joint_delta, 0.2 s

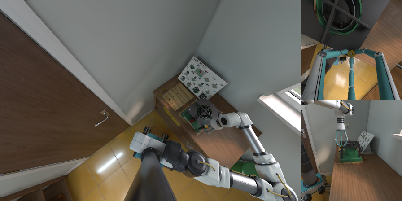R joints 72 89 -76 124 -93 86 -24, 333 -364 202, 0 0 -100, -52 -86 0, 21, tips 0 -19 198, 15 8 198, -13 6 198. Torso joints 437. Base. Camera 31 11 1137, 34 15 -93, 39 -92 -1

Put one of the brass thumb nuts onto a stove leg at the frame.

R488497512501498500894485t501514495i486489494m509492497 B500500500
